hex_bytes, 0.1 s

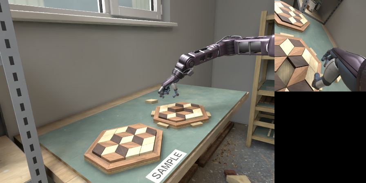R 142 279 870, 0 100 -4, -100 0 -5, 26, tips 13 12 91, 13 66 92, 5 36 62, -8 34 54, -18 33 49. Base. Camera 359, -1 26 97, 100 5 0

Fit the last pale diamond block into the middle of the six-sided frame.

73C8867F77F17FB987AC5800800800800800800800800800800800800800800800800800800
